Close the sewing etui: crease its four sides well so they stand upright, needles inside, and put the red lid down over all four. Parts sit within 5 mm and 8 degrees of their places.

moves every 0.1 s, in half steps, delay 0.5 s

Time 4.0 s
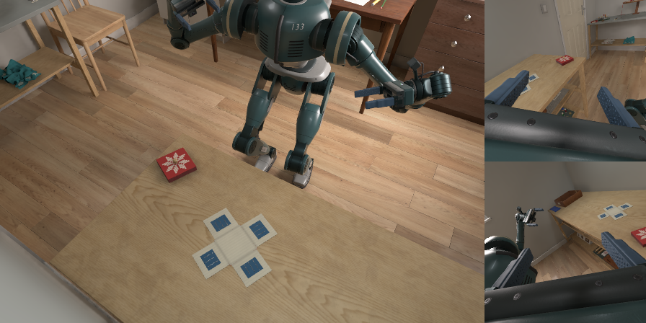C550 R462638525557518420419522446110e423696600 L583662443402517497505541591110e645707496

hold
B501501500
B505505499
B510509498
B515514498
B520519497
B524523496
B528526496
B531529495
B535532495
B536534494
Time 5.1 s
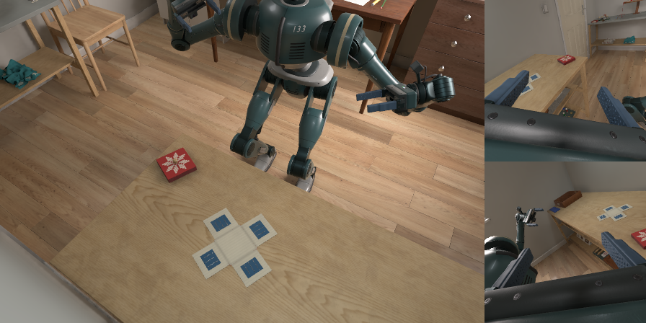C550 R464638521557518420418522447110e425696596 L584662438402517498505541591110e646707491

B538536494
B539537494
B540537494
B539537494
B538536494
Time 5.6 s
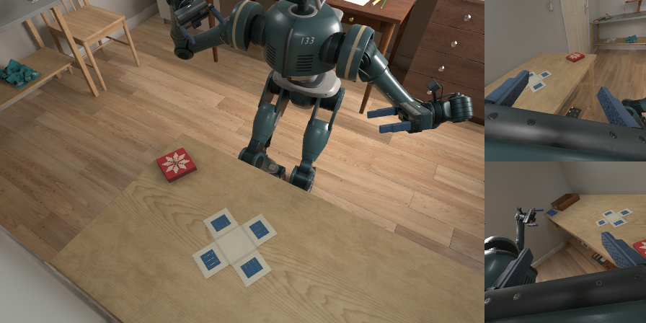C550 R469638501556518419417522448110e431696577 L587662417402517499506541591110e650707468

B537534494
B535532495
B532530495
B528527496
B525524496
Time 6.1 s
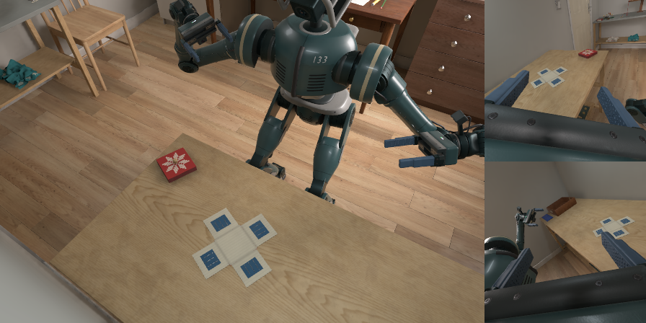C550 R474638477554518418416522450110e439696551 L591662390402517501508541591110e656707437

B521520497
B516515497
B511510498
B507506499
hold
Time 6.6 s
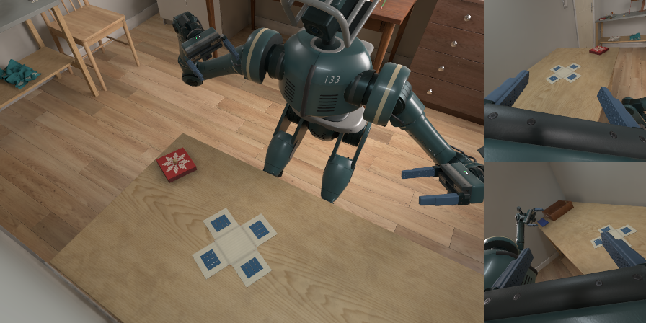C550 R479638453552518417415522452110e445696529 L594662364402517503510540591110e660707411

hold
hold
hold
hold
R500502489499494501460 L480508496509500497490
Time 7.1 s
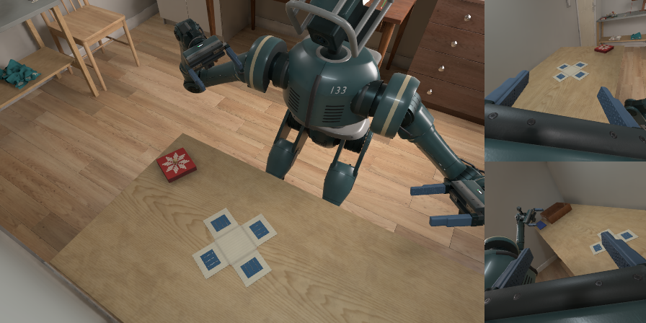C550 R482638442552518416415522452110e448696519 L596662351402517504511540591110e662707399

R499504476499488501460 L461518493519502496500
R499508463498484504460 L441526489528502495500
R500512456497482506460 L428528490534502493500
R499518452497482506464 L420528493536502489500
R499522449498482504500 L414528498534504487500
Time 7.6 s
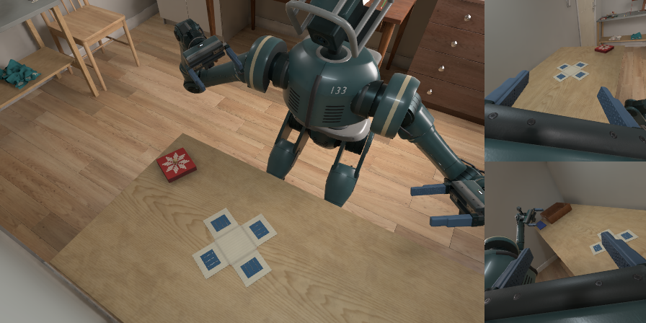C550 R482638442552518416415522452110e448696519 L595662351402517504511540591110e662707399

R500526448498484504500 L408526504534504487500
R502528449498484504500 L403524508535502484500
R502532452498486507500 L402524515532502481500
R503536453498488507500 L402524521528500480500e460470439
R503538453501490507500 L400522528525500477500e439494437
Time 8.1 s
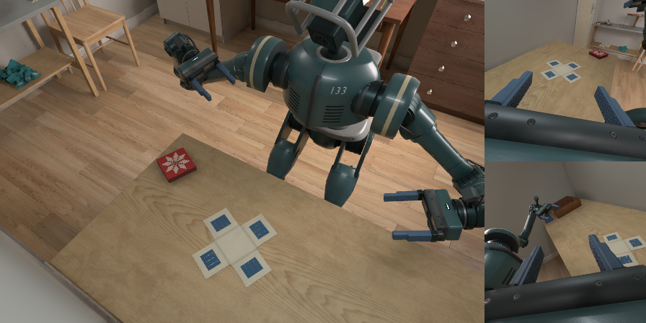C550 R482642430564519425423518438068e444691517 L577669349403523512515511598100e663701395

R502540455501490507500 L400520533524500475500
R501544460501492507500 L404520538519498474500
R501546463501492507500 L406522543515496472500
R500548465501492507500 L408524548512492469500
R498550466503494509500 L412528549510490469500
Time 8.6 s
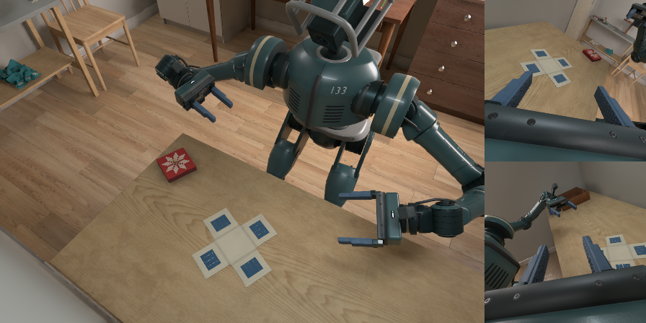C550 R482650417573522435432513428055e441688510 L550677352409534522516479597100e659689380

R498552469503494509500 L417534552504488469500
R497554470501496510500 L425538548498484469500
R495558474502496511500 L435540542494480470500
R495556477504496510500 L446542533491478473500
R492556480504496510500 L458544523488478476500
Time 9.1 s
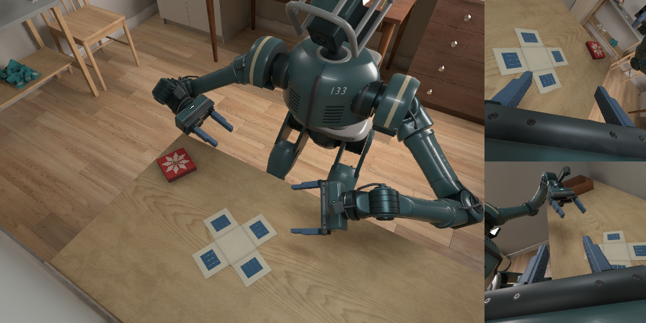C550 R483663406576528442438509422055e441693498 L525683363420553526504461592100e636689365

R489560483502496511500 L470544512485476478500
R489562485502496511500 L480544499481474482500
R489560488504496513500 L486542488478474485500
R486560491504496513500 L495538477476474489500
R483558494502498511500 L501534469476474492500
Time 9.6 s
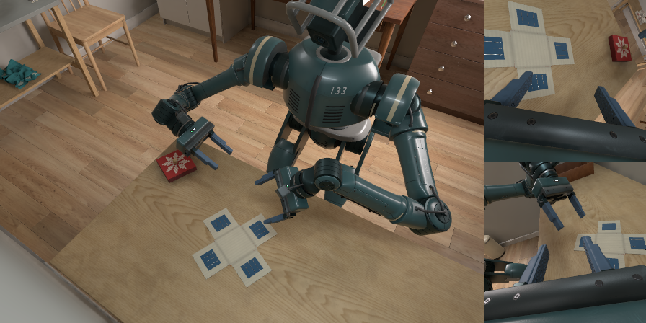C550 R482677399576536446440506420055e442697493 L508694374433573513480466592100e611686358

R486548497503498509500 L504526472480480494500
R490534498504498507500 L504518477486486497500
R496518498 L503508486493492498500
L502502496
R500500500
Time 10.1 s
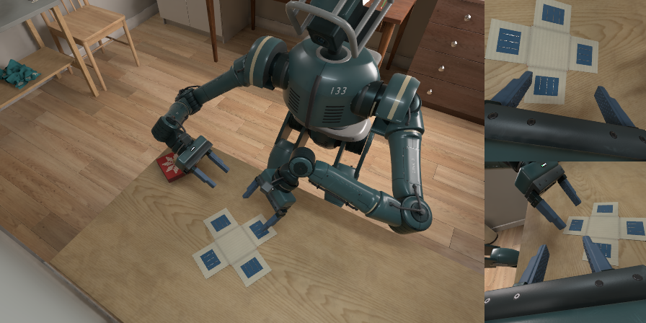C550 R478695395574546451444501417055e444699491 L503706372448583480452491587100e599684358

hold
hold
Re491482508
Re481464515
Re478456518
Re480458513
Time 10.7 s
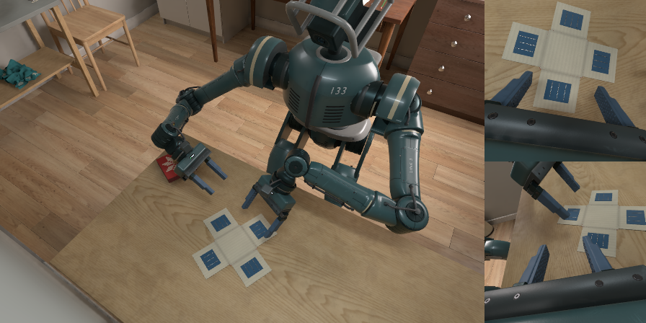C550 R477701395572550452444501417055e444700491 L504709367452582468444500583100e597685359

Re481458512
Re485464511
hold
hold
hold
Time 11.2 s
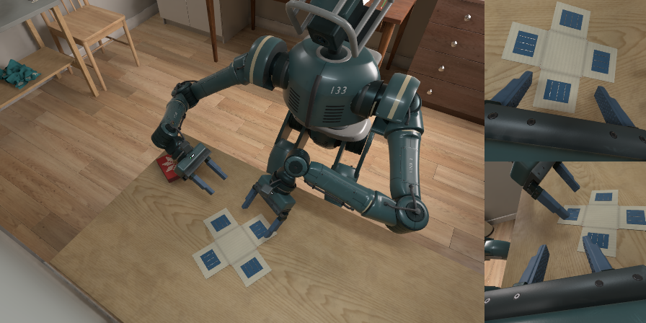C550 R477701395572550452444501417055e441694493 L503709368452582468444500583100e597685359

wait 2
Le500480494
L500502500e506456486
Le509442483
L501500501e505442487
L501500501e500444492
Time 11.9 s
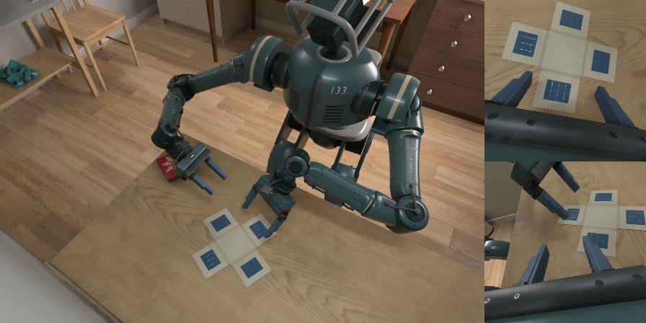C550 R477701395572550452444500417055e438687495 L503709368452582468444500583100e597685359

Le503462494
hold
hold
hold
hold
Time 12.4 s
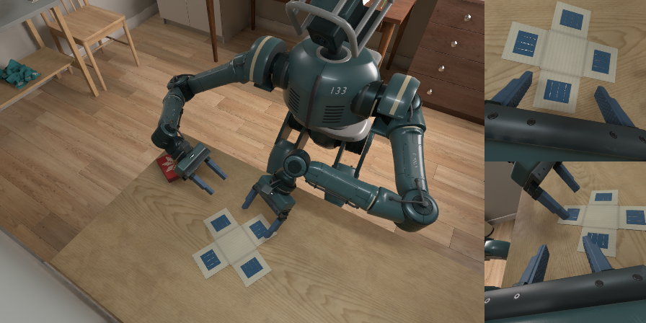C550 R477701395572550452444501417055e438687495 L503709367452582468444500583100e598674356

L502520496500500497500
L502540493
L502544493
L502538493
L502532496
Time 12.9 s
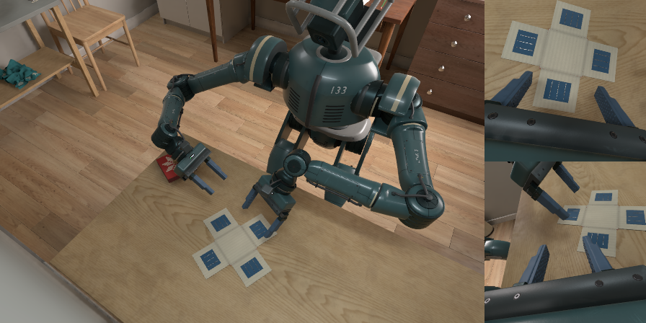C550 R477701395572550452444501417055e438687495 L504709368452582468444500583100e599669355

L501526499500500500480
L500512500
hold
L498508504
hold
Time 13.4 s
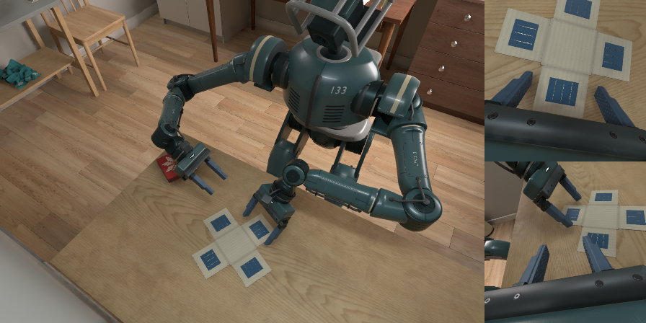C550 R477701395572550452444501417055e438687495 L504719366453582468444500583100e599673356

L500508506503498500500
L501508510
L506506527503490500500
L514508547504482499500
L519508567504474499500e459510508
L524508582504468499500
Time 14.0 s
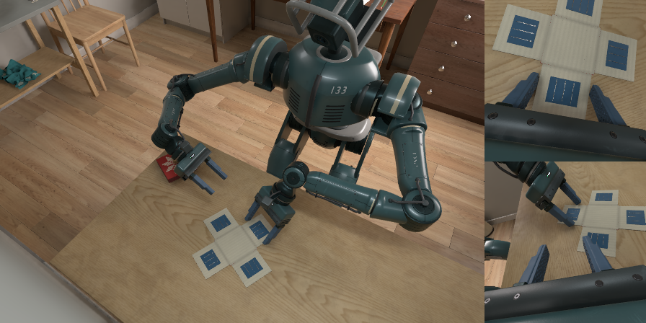C550 R477701395572550452444500417055e438687495 L504720366453582467444501583082e600675356

L527508587504464499500
L525508586506466500500e425510526
L520508571506472500500e436494522
R501502499 L516508553504478499513e447486519
R510510493 L509506530e473480506
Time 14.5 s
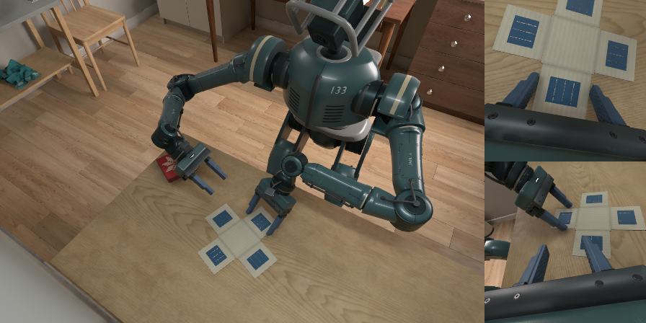C550 R477701395572550452444501417055e438687495 L506720374457582461434501575082e594676357

R520522487 Le492484500
R532530481499500501500
R536534477 L506504503
R530530480 L507498507504506499500e507480493
R522522485 L505488509504516499500e513472491
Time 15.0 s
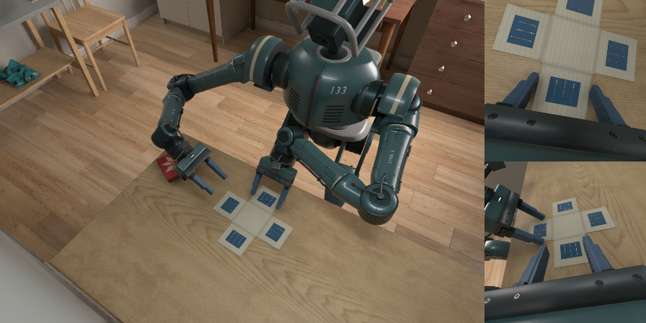C550 R477701395572550452444500417055e438687495 L512720393469581451416501555085e577676362

R510510493 L504476510501526499500e522470485
R504504499e499496501 L505472512501534499460e530476486
L505476512501536499460
L505486512501536499460
L505494512500536497460
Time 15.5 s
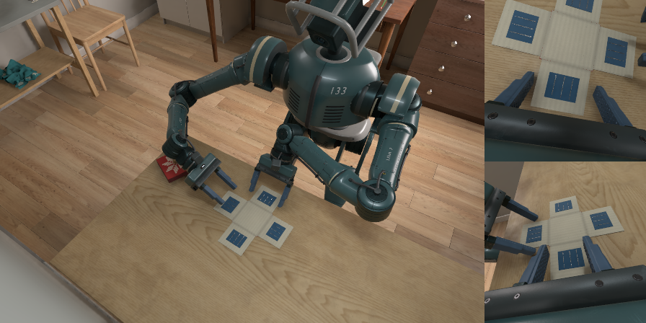C550 R485709390572550452445500417055e440692491 L512719394469582452417501556095e576672362

L504496513500536497460
L505496514500536497465
L507496513501538499500
L505496512501536499500
L507498513501536499500
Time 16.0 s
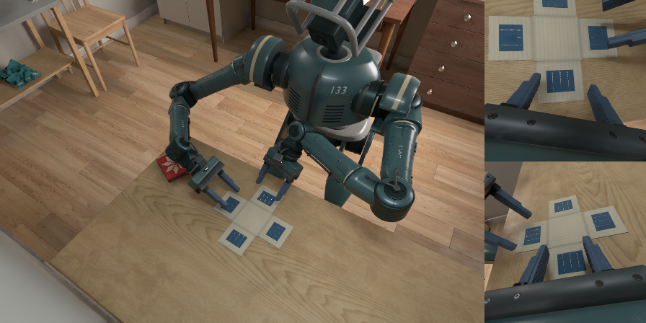C550 R486710389572550452445500417055e440692490 L513714397458583465437501578071e584666358

L507498513499536499500e530488494
L508498512499536499500e528486495
L508496512500536497500
L507496513501536499500
L507496513501536499500
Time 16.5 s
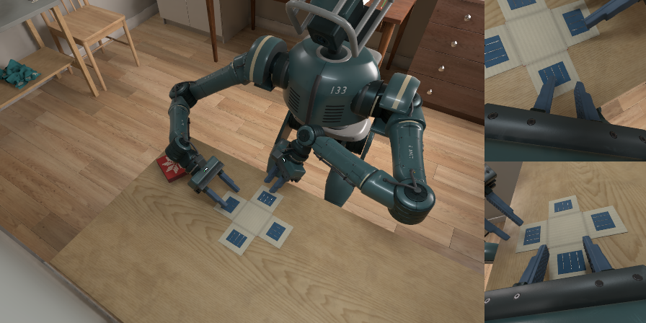C550 R486710389572550452444500417055e440692490 L515713401450585482467501595027e593664356

L509498513500536497500
L509498513500536497500
L509498513500536497500e514492498
L508498512501536499500e513492499
L510498510501536499500
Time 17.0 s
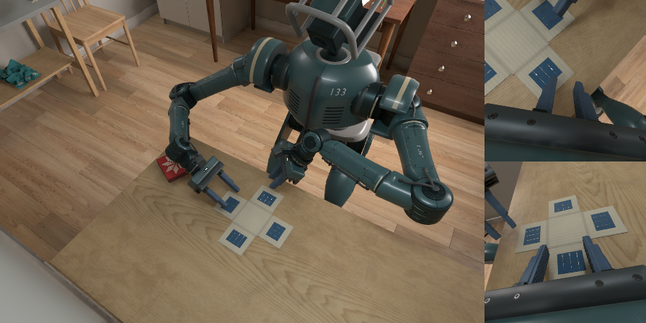C550 R486710389572550452444500417055e440693490 L517712404448585499501501600027e601662354

L508500509500530497500
L507498507499522499500
hold
R500500500
hold
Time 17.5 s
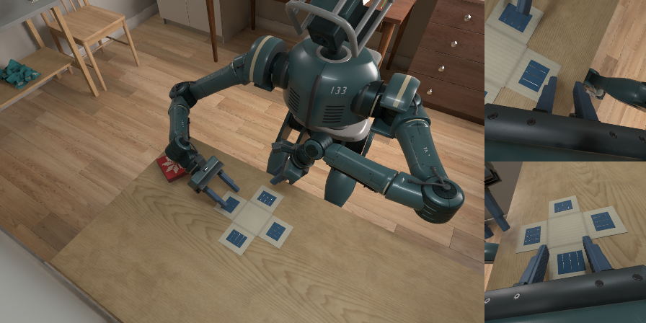C550 R486710389572550452444499417055e440692490 L519711408453586518535500594027e606660354

hold
R503508497500502500500 L499510499501502499473
R506516495500504500500 L497520494
R510524493500506500500 L496528490503504497500
R512528492500506500500 L496530487503504497500
R512524492500504500500 L498528489504504499500
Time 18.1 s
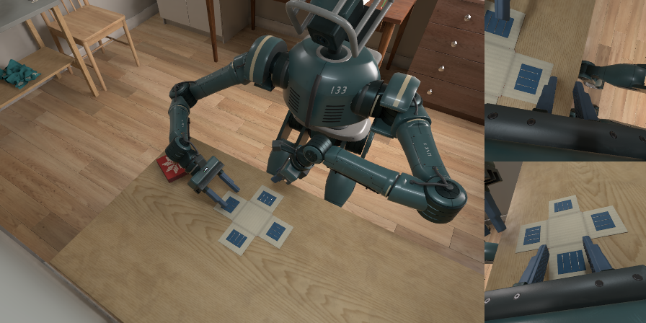C550 R486710389572550452445500417055e440692490 L520711409457587525550500587027e607660354

R507520493500504500500 L497522491
R503524497 L499520496501502499500
R500526500 L499518499
R500518500 L500512500
R499518501
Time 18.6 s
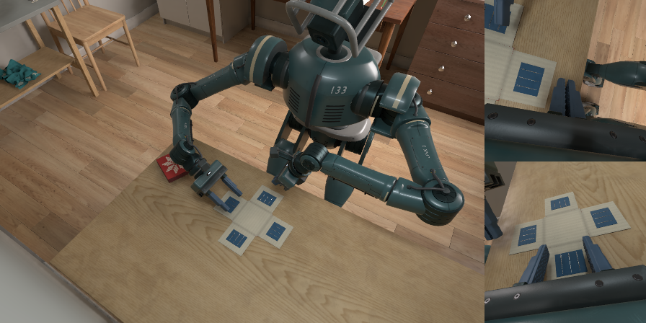C550 R488714388570550449442500419055e441694490 L520715408459587528552497585003e607664354

hold
hold
L495508491
L489504485
L488498484
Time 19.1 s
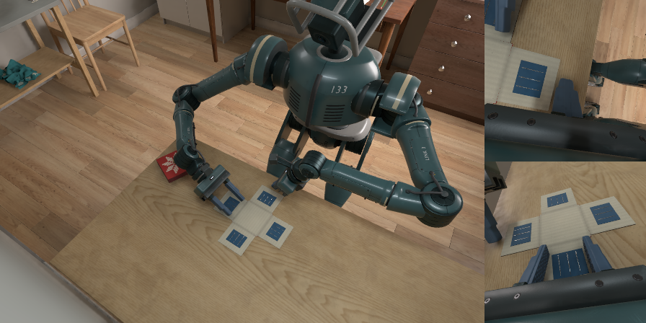C550 R489718387569549447440499420055e442696490 L520720406460587530554496584000e607666354

L493494490
L496482496499500501500
L493474493497500503500
L490466490496500504500
L488462484496498504500e499470499
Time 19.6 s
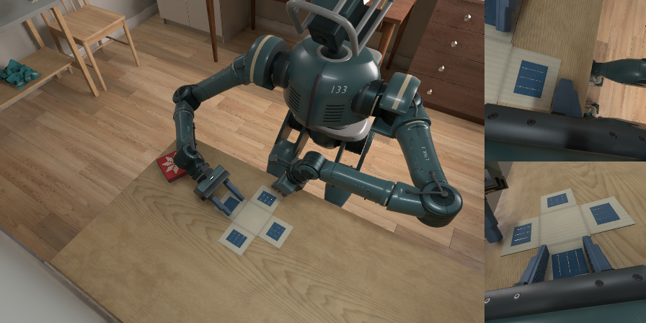C550 R489718387570548447440499420055e442696490 L519720405461587530554495584000e607666354

L484460480496498504500e501470499
L481462474496500504500
L477466469496500504500
L474472467
L473482462
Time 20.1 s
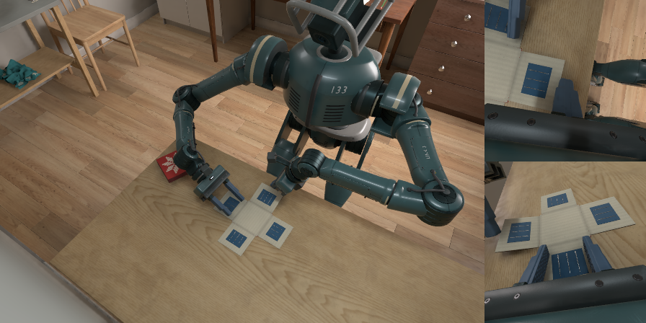C550 R489718387570548447440500420055e442696490 L518715404460587529554496584000e607664354

L472490461
L473496462
L474504464
L474518464
L476530465
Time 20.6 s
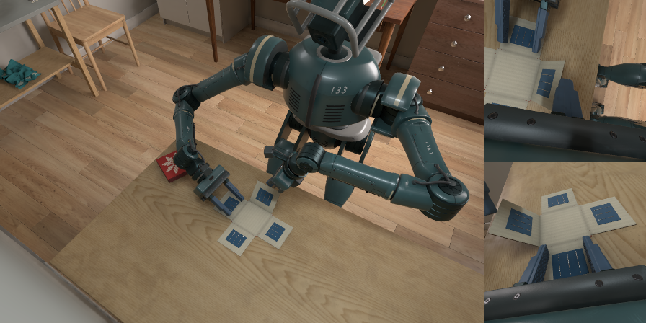C550 R489718387570548447440499420055e442696490 L514705398458587527554500584000e606658354

L479536468
L480538472
L482536478
L488536484
L493534490
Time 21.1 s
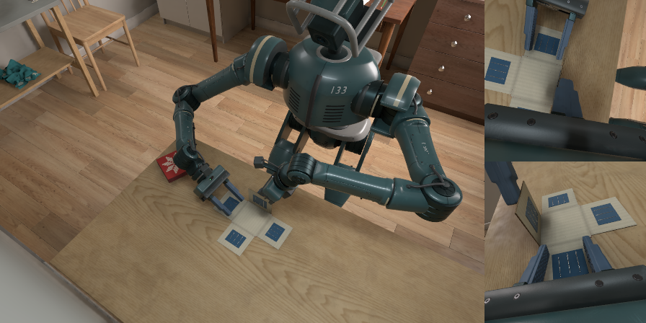C550 R489718387570548447440499420055e442696490 L508704389458587527554500584000e603659354

L497532494
L497520497
hold
hold
hold
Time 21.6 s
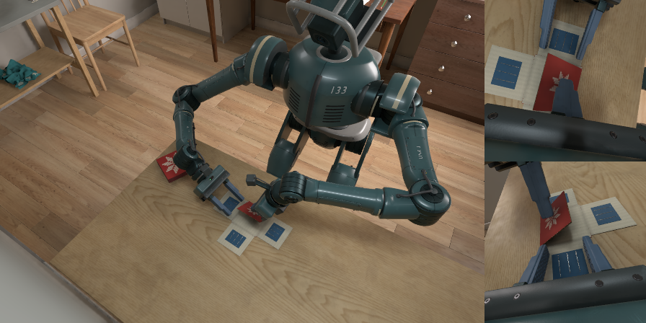C550 R489718387570548447440499420055e442696490 L503714382458587527554500584000e600665355

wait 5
L499500499
L497480497
L495456491
L480442472
L464444449499500499500
L453464432
L448484423499500501500
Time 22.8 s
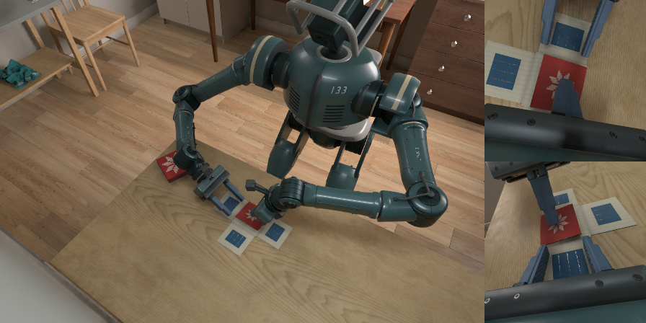C550 R489718387570548447440499420055e442696490 L502718381458587527554500584000e599667355

L446508422
L445522420499498501500
L448534423496498501500
L453542432
L470548456494500503500
